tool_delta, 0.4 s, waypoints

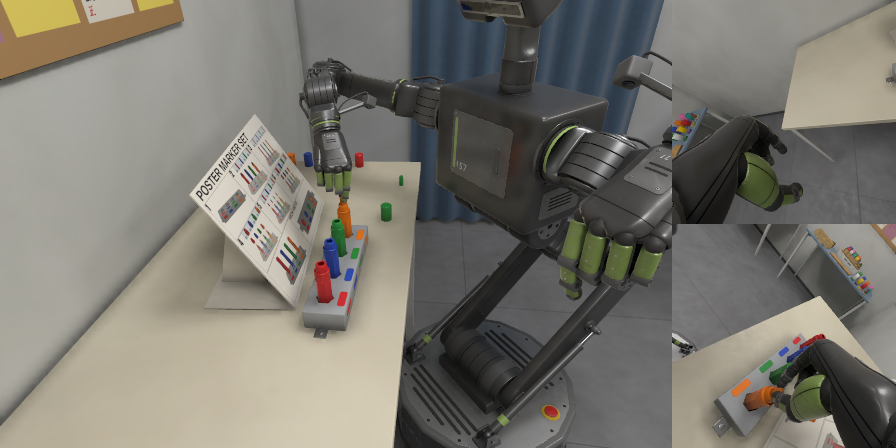R -23 453 836, 0 100 1, 17 1 -99, 0, tips 15 38 124, 16 57 125, 7 44 71, -10 40 63, -21 39 56. L 236 298 337, 0 100 0, 93 0 37, 27, tips 15 -17 125, 15 -75 125, 6 -44 74, -10 -41 66, -21 -39 59. Base. Camera 599, -4 53 85, 100 8 0

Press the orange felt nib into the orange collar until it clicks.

R501499510499501500500t502512497i502489497m500500496r500500496l500500498 L500501500501500500501t500500500i500499500m500500500r500500500l499499499 B500500500
